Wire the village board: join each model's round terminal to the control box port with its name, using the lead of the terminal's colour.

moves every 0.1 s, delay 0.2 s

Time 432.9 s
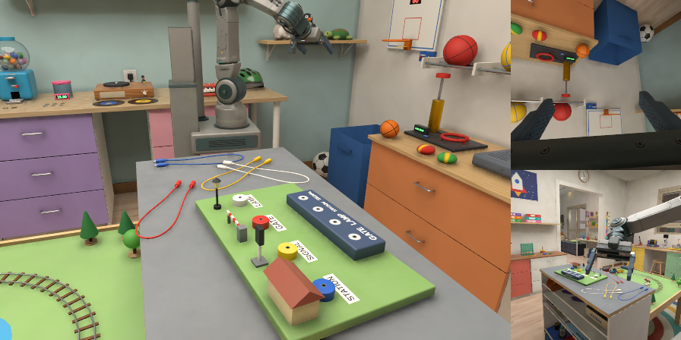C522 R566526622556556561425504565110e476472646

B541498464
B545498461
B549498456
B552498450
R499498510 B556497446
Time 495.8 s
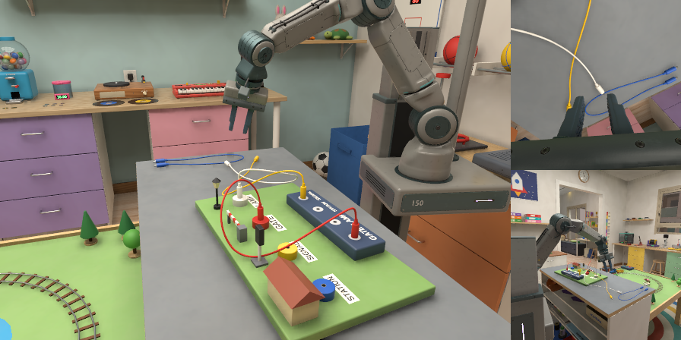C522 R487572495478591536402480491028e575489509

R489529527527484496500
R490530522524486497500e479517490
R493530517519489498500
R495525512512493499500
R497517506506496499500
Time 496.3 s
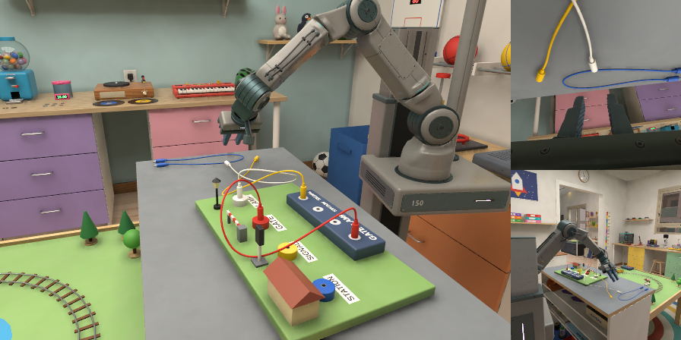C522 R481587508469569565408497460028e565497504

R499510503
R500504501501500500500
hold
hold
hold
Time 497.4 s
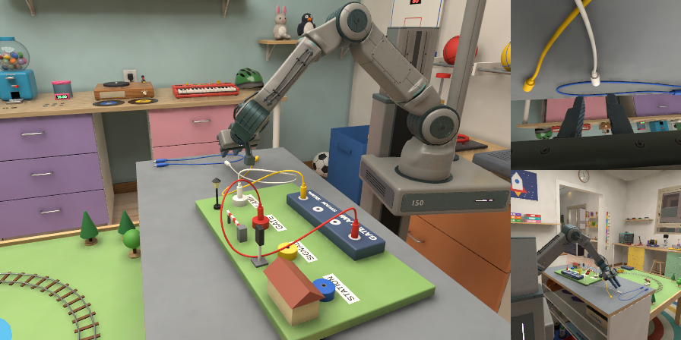C522 R479596512467566568410500456028e560503503

R499511501
R500506500
R500503500
R500501500e499501504
hold
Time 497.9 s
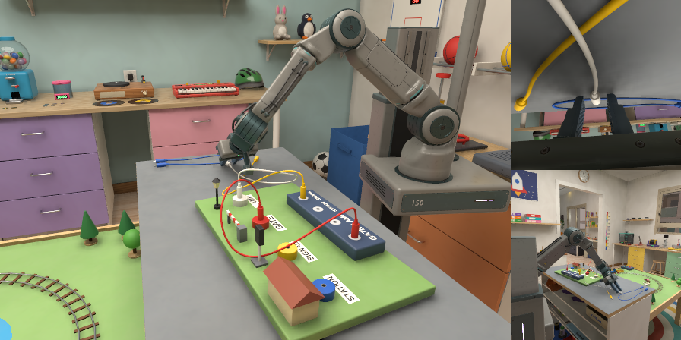C522 R479603514467566568410500456028e557505502

R500499501500500501472
R500500500
hold
hold
hold
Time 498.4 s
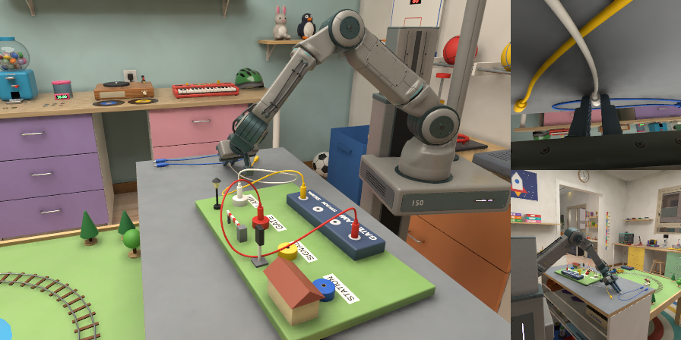C522 R479603514467565568410500456011e557505503

hold
R500493499
R500483499499500500500
R501467498498500502500
R501454496497501504500
R502444492495502508500e528473504
R502441488493503510500e532473504
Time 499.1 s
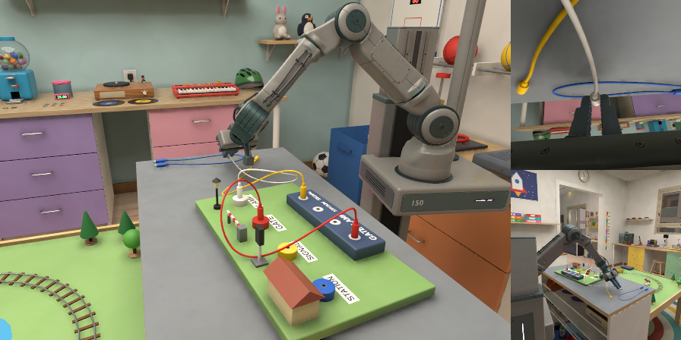C522 R479590513465566566410496457011e564498504

R504441485492503512500e534474502
R504441481491503513500
R505443478489504513500
R506445476487504513500
R508447472486504514500
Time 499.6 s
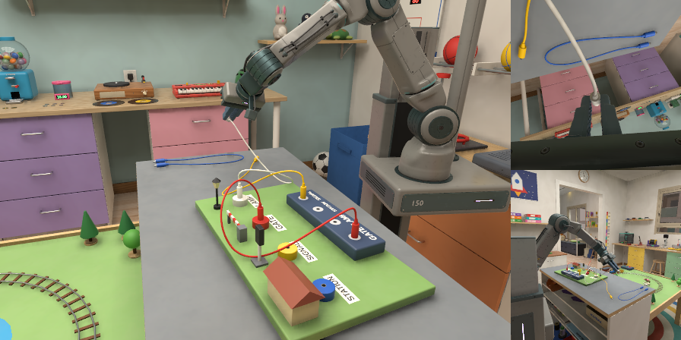C522 R481559504454567558411470465011e581485504

R510448469485505514500
R511451466484505513500
R512454464483505512500
R513456461482505511500e521492499
R515459458481505510500
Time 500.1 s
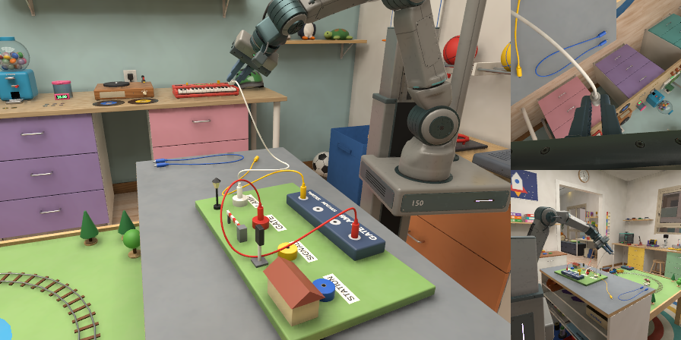C522 R486532487442569543420442486011e598477502

R517463457480506509500
R520466454479506509500
R522471451479506507500
R524476450479506506500
R526484449479506504500
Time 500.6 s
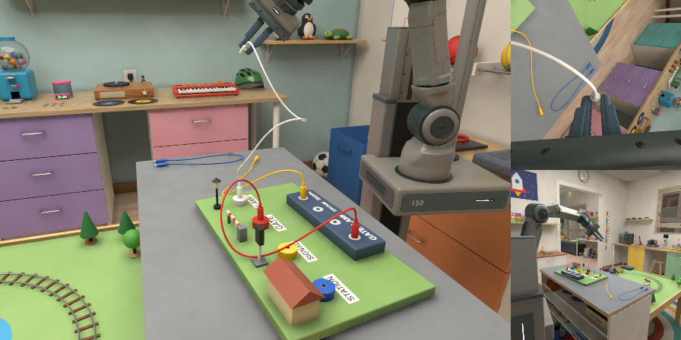C522 R496512463434571523431430518011e607474500

R529490448478506503500
R531499448478506502500
R533507449479506501500
R535516452479506499500
R534524456479507498500
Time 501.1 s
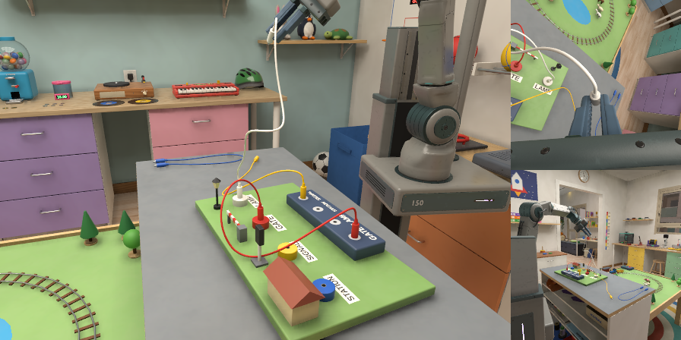C522 R512509436431573503439441552011e613473497

R533533460480507497500
R531539464481506496500
R528546469482505495500
R525550474484506494500
R521554478485506494500
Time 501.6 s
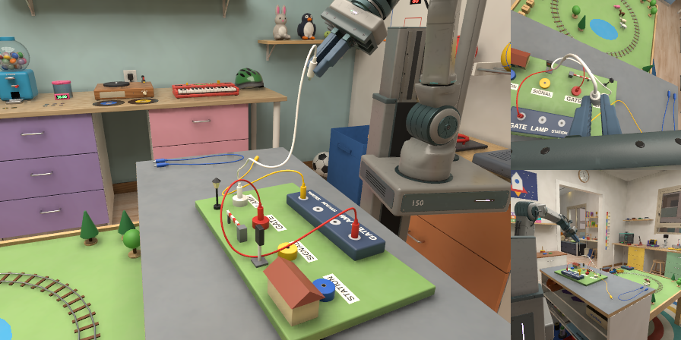C522 R529527415435574484444468576011e618473496

R518556482486505494500e487502496
R514558486487504494500e483504495
R511559490489504494500e480505491
R509560491491504495500e478507486
R507557494494503496500e476509483
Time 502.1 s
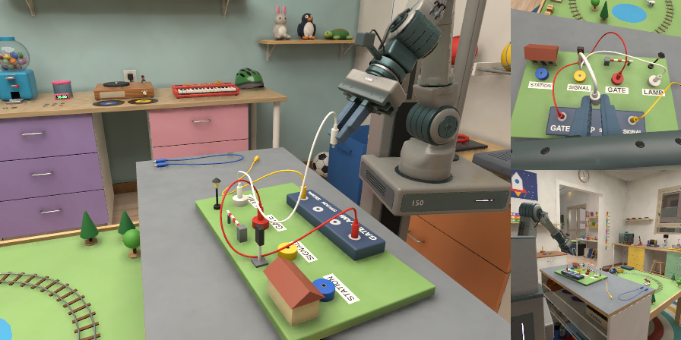C522 R538558406441576472449493586011e611474493

R504549497496502498500e478509483
R502539499
R501527499
R500516499500500500500
R500507500
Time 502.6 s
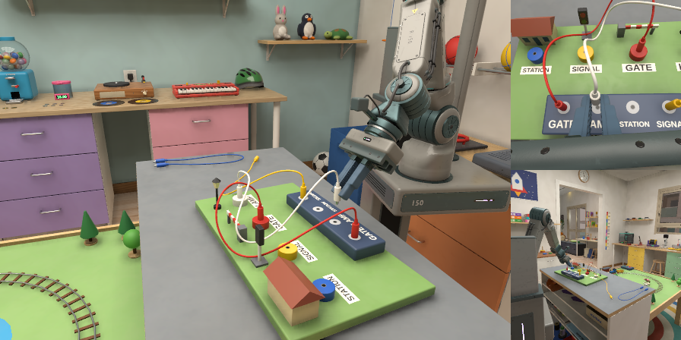C522 R541582404443576469452500588011e600479484

hold
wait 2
R499500500
R499502501500500501500
R499504501501500502500
R500505500
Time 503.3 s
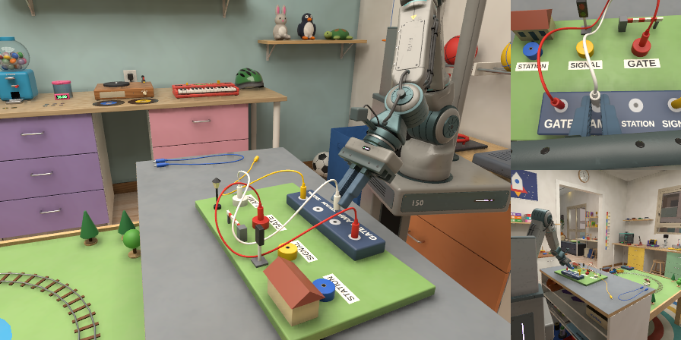C522 R541583404443576469452500588011e599480483

R500505500501500501500
R500505501500500501500
R500505501500500501500
R499505500500500501500
R499505500
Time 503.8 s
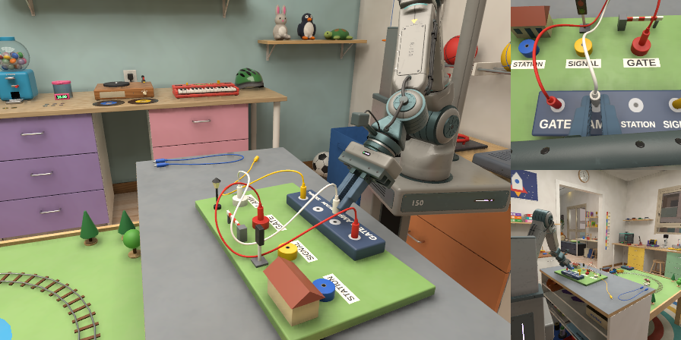C522 R541586405441575469452498588011e598480481

R500505500
R501505500
R501506500
R500506500
R499507500
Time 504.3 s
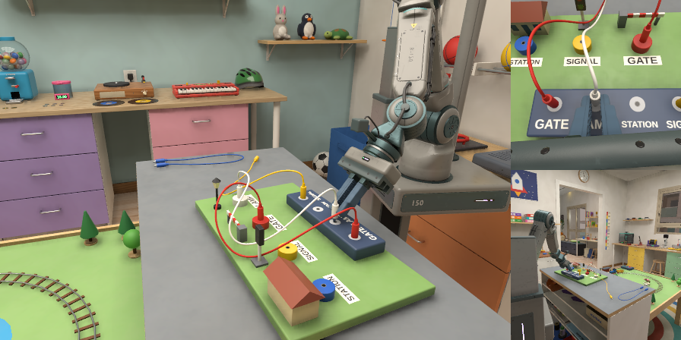C522 R541589405441575469452498588011e596481480

R499507500
R499509500
R499511500
R499511500
R499500500500500500500
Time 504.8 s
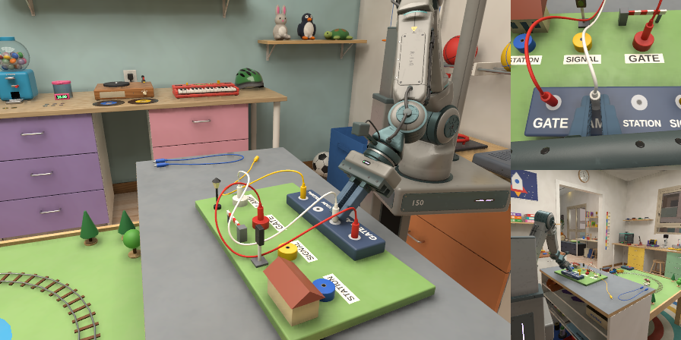C522 R541591405440574469452498588011e595482479

R499500500501500499500
hold
hold
hold
hold
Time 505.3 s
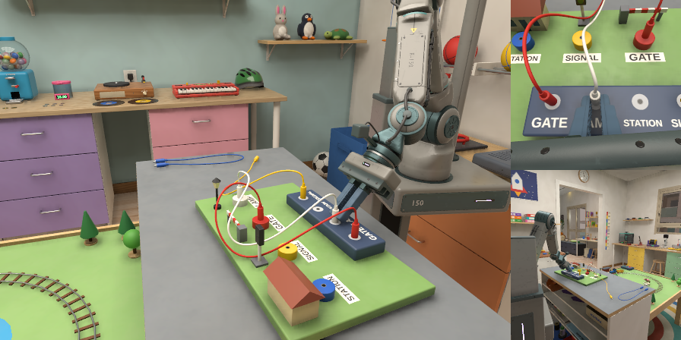C522 R541591405441574469452497588011e595482479

hold
R499499500
hold
hold
R499499500500500500515
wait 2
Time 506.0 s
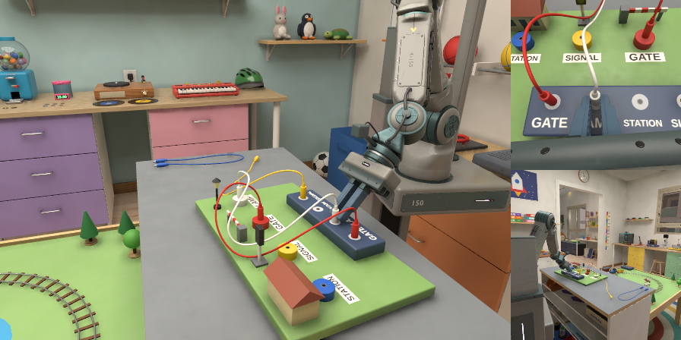C522 R541591405441575469452498588022e595482479

hold
R502497501
R505491503
R510480508
R513468516
R510462525501500499500
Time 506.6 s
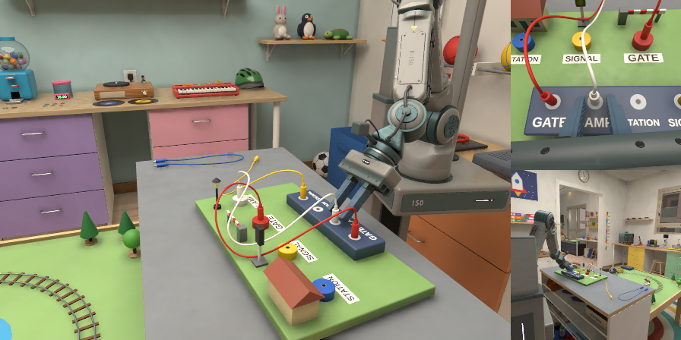C522 R542588406441575469452498588026e600480482

R503463535503499497500
R496470539505498496500
R492479538507497494500
R490487534509496493500
R488490534510495492500
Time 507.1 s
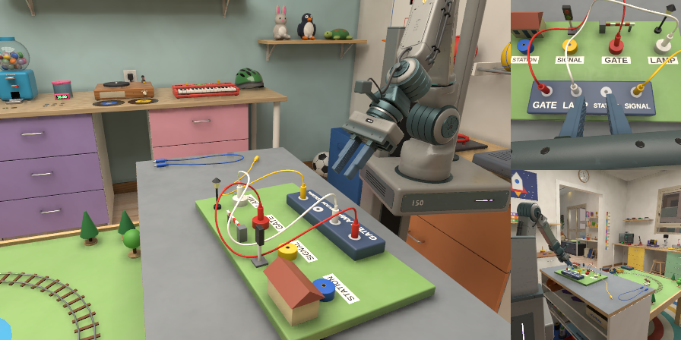C522 R544570422444578472450495586026e619472497

R486492540512494491500
R483493546514492489500
R481496549516491486500
R479498551518491485500
R478501552519490485500
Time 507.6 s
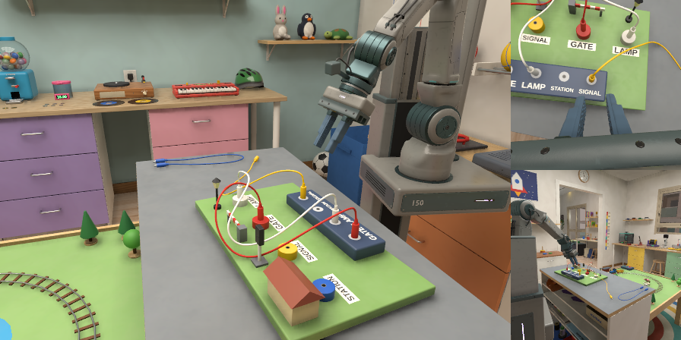C522 R536565443461591485439487579026e620472500

R478502552520490484503e463507503
R478504552520490484500e458509504
R477505551520490485500
R478507551520490485500
R477509550520491485500
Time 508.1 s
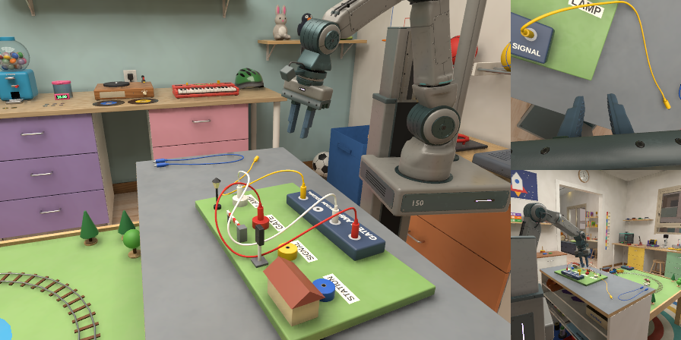C522 R524566471489598514422482560029e601476501

R476511551520491485500
R477513550520490485500
R477516549519491486500e459524501
R476520548518492487500e460526502
R478525546516492488500e463528502
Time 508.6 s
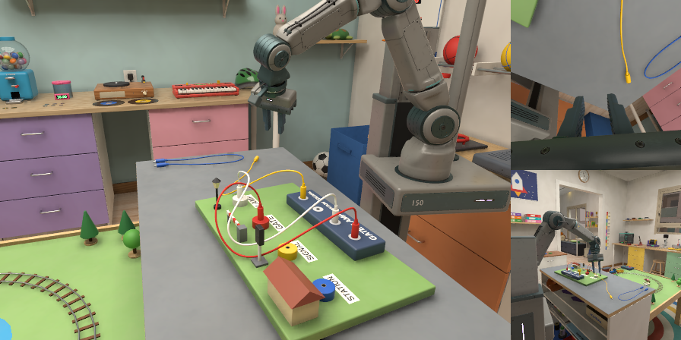C522 R512572498510587548409489539029e578487501

R481529542514492489500
R485530533511494492500
R490528524509496494500
R496522513505497497500
R499515506502498499500
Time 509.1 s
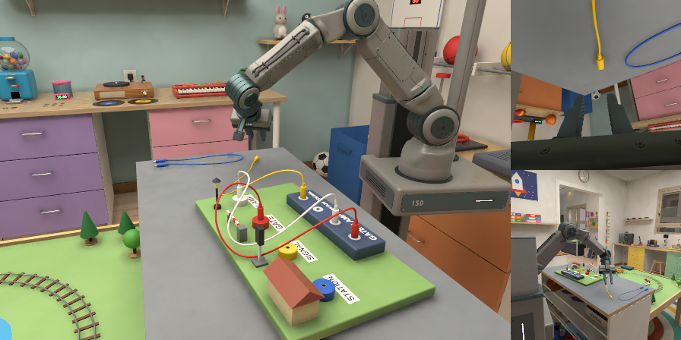C522 R501586519518570570403499526029e562501501

R500507503
hold
hold
hold
R501504501
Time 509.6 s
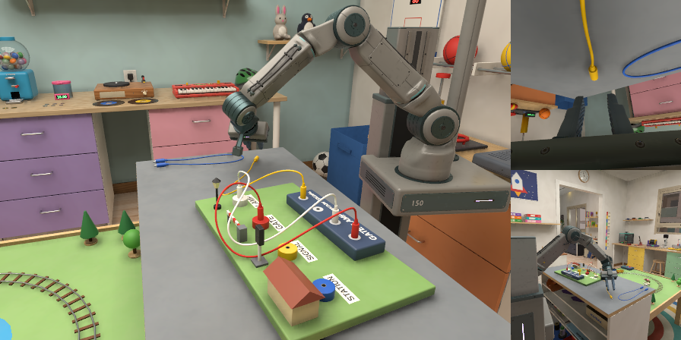C522 R501592522518567572403500524029e560503501

R502509503
R502515506
R502519506
R502518504
R501515502
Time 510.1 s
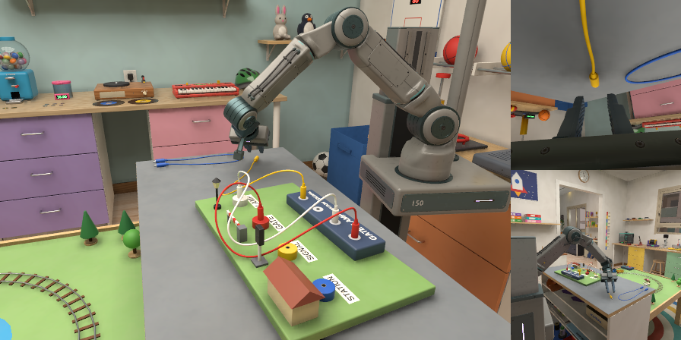C522 R501597524518567572403500524029e558504501

R500511501500500501500
R500507501e497503503
hold
hold
hold
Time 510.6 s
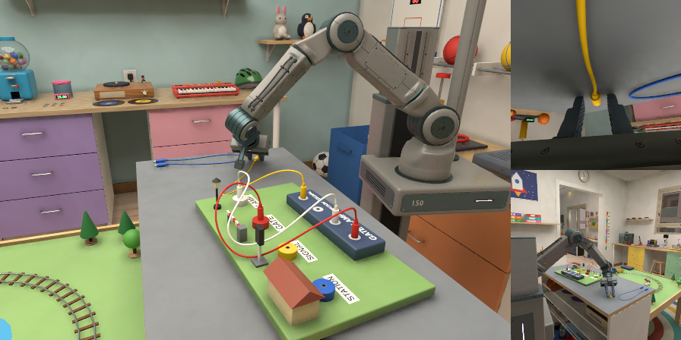C522 R502602525517567572403500524029e556507502

R500500500500500500471
R500500500
hold
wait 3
R500492500
R501482499
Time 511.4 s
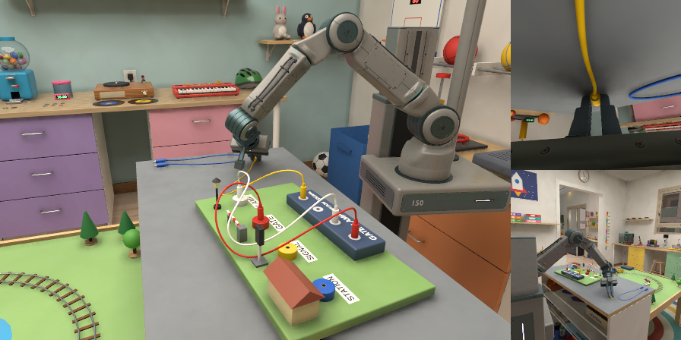C522 R502602525517567572403500524011e556507502

R501467498498500501500
R501454496496500501500
R501444492494501502500
R501441487492501502500e527475507
R502441482490501503500e527477507
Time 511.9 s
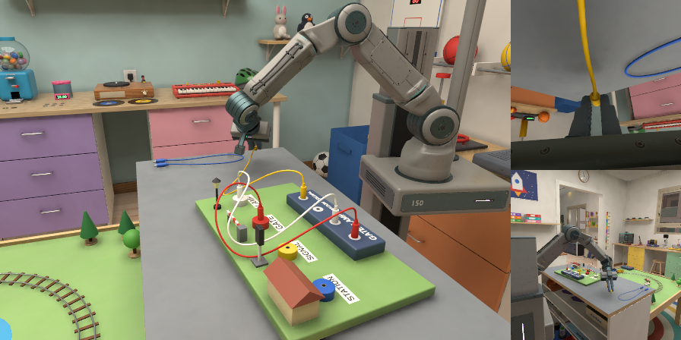C522 R502587524516570570403499524011e565497503

R502442479489501504500e526480503
R503444472488501504500e523483500
R503447467488502504500
R504450463487502504500
R504453458486501505500
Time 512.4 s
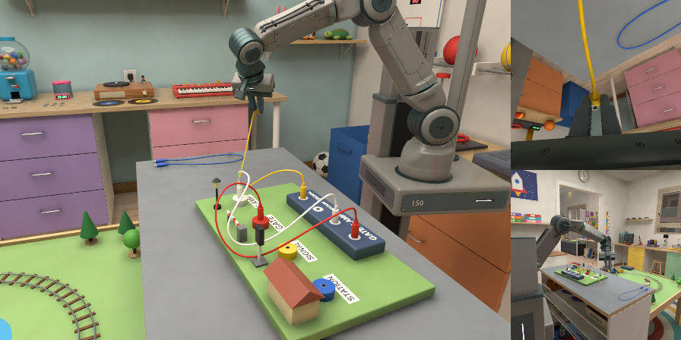C522 R503556512513583554403498526011e579486504

R505457454485501505500
R505461450485502505500
R505465446485502505500
R506469443484502505500
R506474441484502506500e502499494
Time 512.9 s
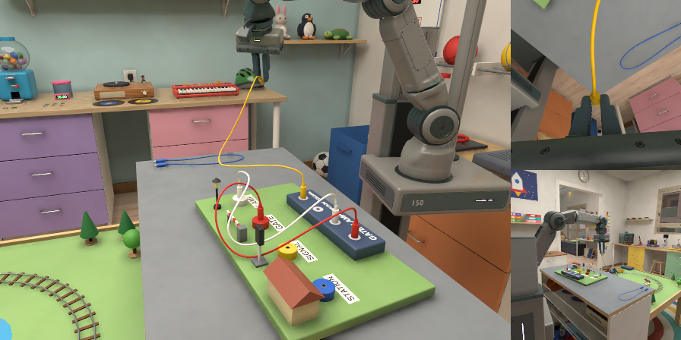C522 R505532488506595530405496530011e584483501

R506478439484502506500
R506484437483501505500
R506489435483501505500
R506494434483502506500
R506500434484502506500
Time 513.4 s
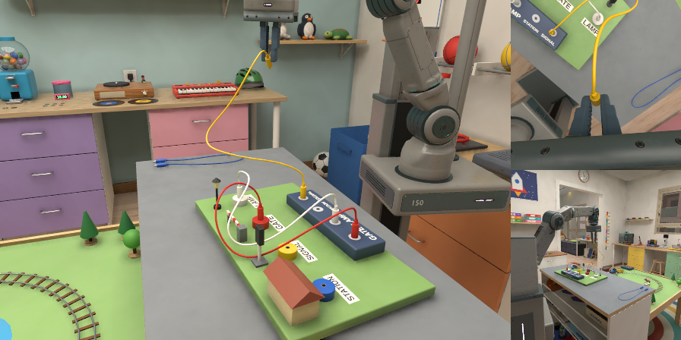C522 R509520455497600501406497534011e585483496

R507507435484502506500
R506514436484501506500
R506521439484501505500e503499496
R505529442485502505500e501500497
R504537447486502505500e500501497
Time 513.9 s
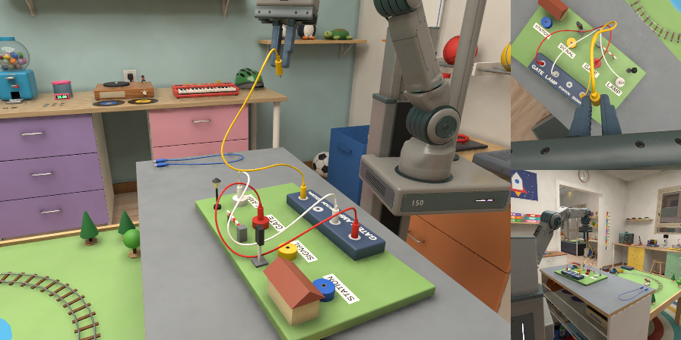C522 R513523420486595472407497537011e588483491

R504543452486501505500
R503549460487501505500
R502554467488501505500
R502559475489501504500
R501561481491501503500
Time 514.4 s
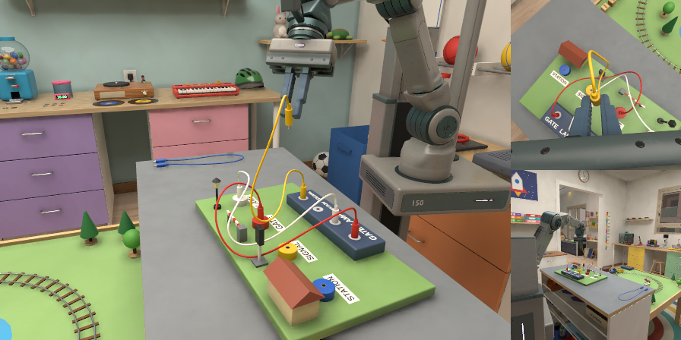C522 R515544394478584450408500540011e586484489

R500562488493501503500
R500560492495501503500
R500552496
R501542499499500500500
R501528501
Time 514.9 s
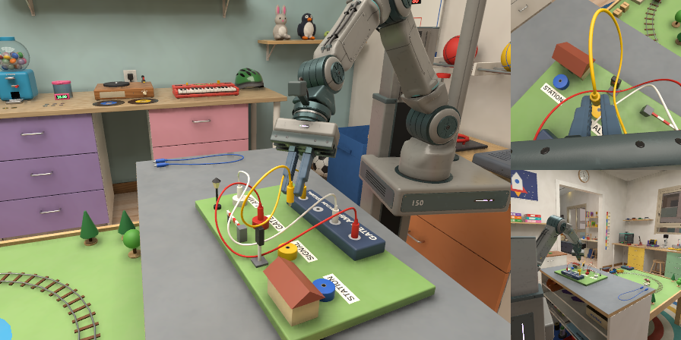C522 R516575386473575440409501542011e576491485

R500517501
R500508500
hold
hold
hold
